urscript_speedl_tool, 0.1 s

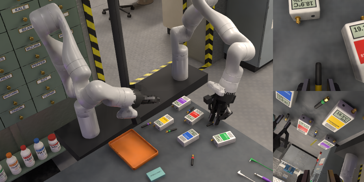R -16 807 1004, 62 57 53, -78 41 47, 25. L 240 943 1022, -32 94 -16, -44 0 90, 24. Camera 971, -6 60 80, 100 10 0

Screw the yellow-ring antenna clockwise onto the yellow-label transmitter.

speedl(in_tool([0.000, 0.000, 0.000, 0.00, 0.00, 0.00]), a=5) # right
rq_move(182) # right
speedl(in_tool([0.000, 0.000, 0.000, 0.00, 0.00, 0.00]), a=5) # left
rq_move(255) # left
